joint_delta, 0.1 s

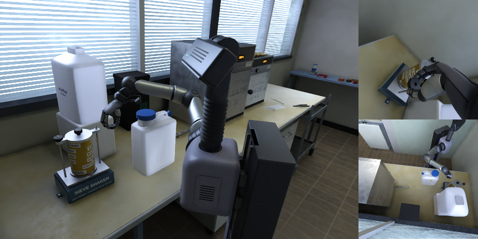R joints 135 74 59 94 -57 -69 -32, 489 -273 306, 1 2 -100, 66 75 2, 27, tips 13 19 104, 17 58 105, 4 59 105, -11 53 102. Torso joints 729. Base. Camera 63 593 769, 13 -90 -41, -99 -16 5

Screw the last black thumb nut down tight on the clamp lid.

R499500500498502500497485t501513497i500492498m500495498r500500500 B499506501
